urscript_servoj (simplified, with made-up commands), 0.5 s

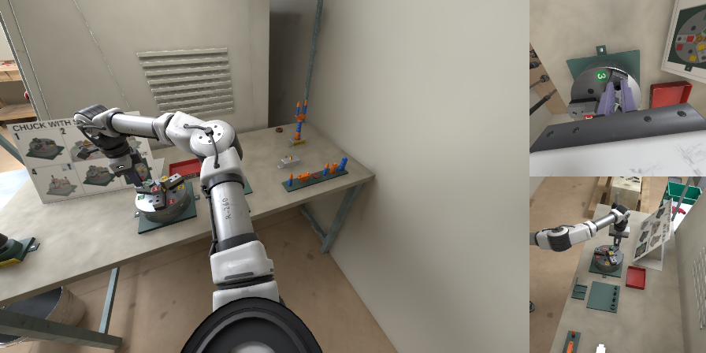R joints 0 109 -99 68 -69 88 137, 761 349 122, 1 0 -100, 95 32 1, 12. Torso joints 608. Base. Camera 253 -14 546, 73 -12 -67, -16 -99 0
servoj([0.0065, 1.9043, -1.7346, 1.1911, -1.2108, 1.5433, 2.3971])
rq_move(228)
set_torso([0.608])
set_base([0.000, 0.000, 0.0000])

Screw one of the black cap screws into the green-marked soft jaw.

servoj([0.0155, 1.8771, -1.6911, 1.1996, -1.2494, 1.5633, 2.1006])
rq_move(193)
set_base([0.000, 0.000, 0.0002])
